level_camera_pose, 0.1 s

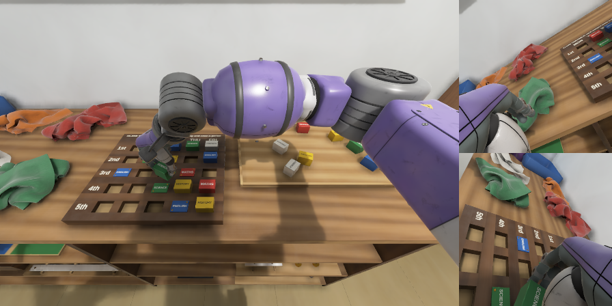R -168 317 273, 0 100 2, -87 -1 50, 37, tips 15 20 124, 24 72 125, 6 72 125, -10 43 56. L -500 218 18, 0 100 0, 18 0 -98, 96, tips 15 12 123, 21 -106 124, 4 -106 125, -13 -107 122. Base. Head -10 44. Camera 1211, 0 70 72, 100 0 0
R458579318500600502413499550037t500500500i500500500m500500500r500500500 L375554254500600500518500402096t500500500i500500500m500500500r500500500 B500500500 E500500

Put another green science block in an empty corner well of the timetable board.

R443579311499600503405498531023t501514497i499492498m500495499
